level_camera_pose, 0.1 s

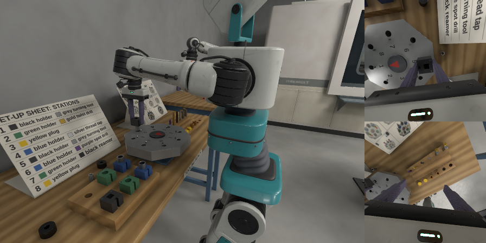R 40 205 1123, -8 100 -2, 90 8 44, 128. L -226 329 887, 0 100 0, -91 0 40, 46. Base. Camera 472, 1 35 94, 100 -2 0
R510551531492600498590508544128 L443582472500600500409500540046 B500500500

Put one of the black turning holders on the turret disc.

L444584472500600501409499540036
